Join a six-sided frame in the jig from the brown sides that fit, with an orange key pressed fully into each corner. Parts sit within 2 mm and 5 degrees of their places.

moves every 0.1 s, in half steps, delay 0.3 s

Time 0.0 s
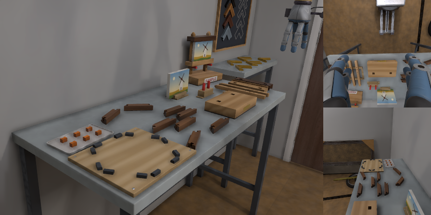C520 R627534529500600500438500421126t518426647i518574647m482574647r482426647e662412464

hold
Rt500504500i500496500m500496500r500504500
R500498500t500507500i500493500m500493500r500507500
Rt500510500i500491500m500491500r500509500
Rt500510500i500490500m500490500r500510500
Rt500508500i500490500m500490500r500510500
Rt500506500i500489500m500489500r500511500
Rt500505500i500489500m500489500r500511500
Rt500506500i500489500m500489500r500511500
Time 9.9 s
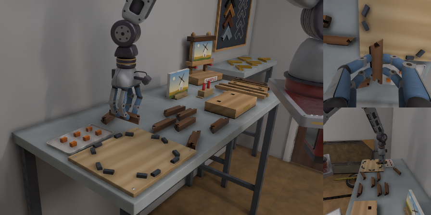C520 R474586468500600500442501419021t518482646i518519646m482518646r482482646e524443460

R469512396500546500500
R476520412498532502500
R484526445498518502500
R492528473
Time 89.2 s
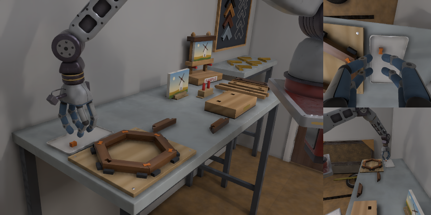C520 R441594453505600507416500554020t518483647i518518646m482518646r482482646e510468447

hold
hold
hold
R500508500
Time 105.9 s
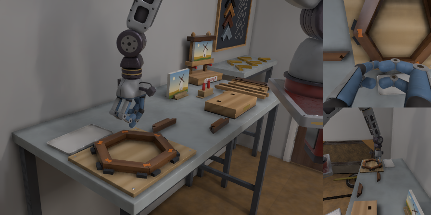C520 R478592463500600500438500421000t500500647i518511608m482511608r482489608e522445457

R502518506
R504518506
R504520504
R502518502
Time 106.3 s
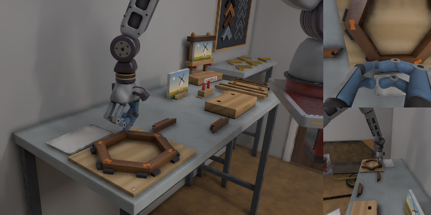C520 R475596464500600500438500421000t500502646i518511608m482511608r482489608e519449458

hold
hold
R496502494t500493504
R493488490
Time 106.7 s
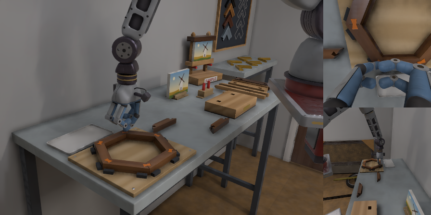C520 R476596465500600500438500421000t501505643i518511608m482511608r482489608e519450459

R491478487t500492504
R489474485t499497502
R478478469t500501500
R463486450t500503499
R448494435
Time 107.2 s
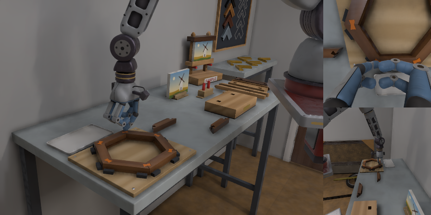C520 R475594463500600500438500421000t501498647i518511608m482511608r482489608e520448457

R445502428
R450508435
R461510449
R478518473
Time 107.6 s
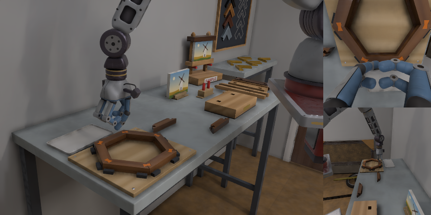C520 R467591454500600500438500421000t500500647i518511608m482511608r482489608e519449451

R493522490
R500522502
R502518504
R504518506
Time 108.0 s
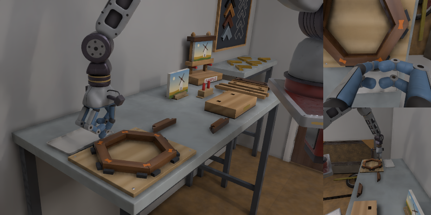C520 R459593443500600500438500421000t500500647i518511608m482511608r482489608e516455444

R504522506
R502520504
Rt500495503
Rt500494503
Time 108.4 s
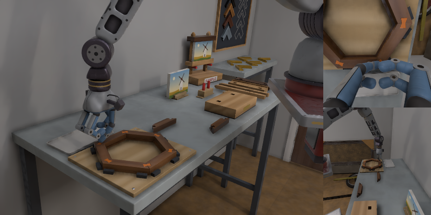C520 R460596444500600500438500421000t500503645i518511608m482511608r482489608e515457445

Rt500493504
R498516500t500492504
R496504496
R495488492t500492505
R496468494t500492504
R498448498t500496502
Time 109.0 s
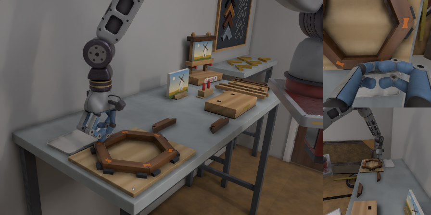C520 R460596444500600500438500421000t500504644i518511608m482511608r482489608e515457445

R504440498t500502499
R508442499t500504498
R520446499t500504498
R530448498
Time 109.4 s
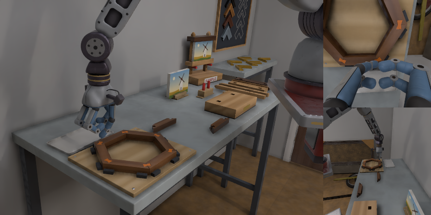C520 R459590443500600500438500421000t500496649i518511608m482511608r482489608e517453444

R542450497
R548454495
R542464495
R532474496
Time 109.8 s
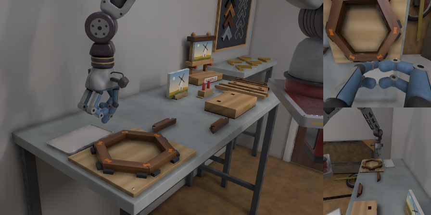C520 R463579443500600500438500421000t500500647i518511608m482511608r482489608e523443444

R516488499
R506496500
hold
hold
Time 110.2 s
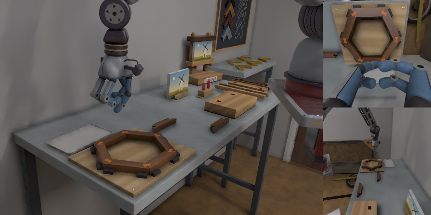C520 R471571442500600500438500421000t500500647i518511608m482511608r482489608e530434444

hold
Rt502489504i500503511m500503511r500496511
Rt506467507i500520531m500520531r500480531
Rt511446504i500546537m500546537r500454537
Rt514447498i500555524m500555524r500445524
Rt510459493i500538508m500538508r500461508
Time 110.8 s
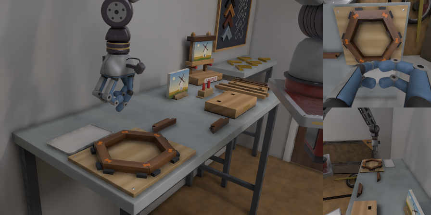C520 R472570442500600500438500421000t501497648i518512611m482512611r482488611e531433444

Rt506478494i500521499m500521499r500479499
Rt503491497
hold
Rt501499499
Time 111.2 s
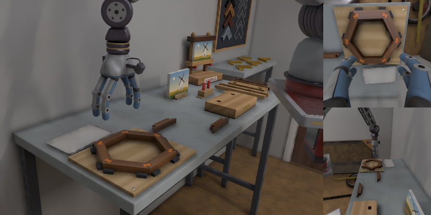C520 R472570442500600500438500421114t515435650i518566648m482566648r482434648e531433444

hold
hold
hold
hold
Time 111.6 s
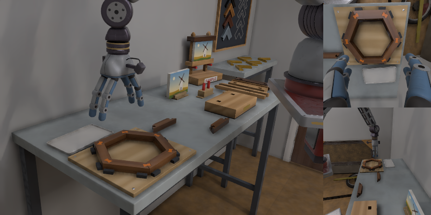C520 R472570442500600500438500421126t518426647i518574647m482574647r482426647e531433444

hold
hold
hold
hold
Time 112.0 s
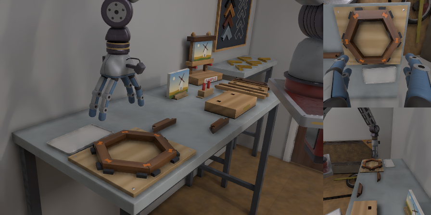C520 R472570442500600500438500421126t518426646i518574647m482574647r482426647e531433444

hold
hold
hold
hold
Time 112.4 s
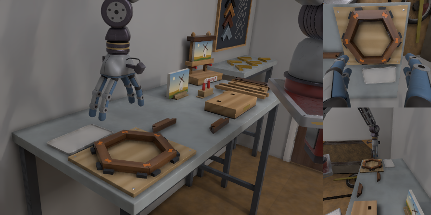C520 R472570442500600500438500421126t518426646i518574647m482574647r482426647e531433444

done
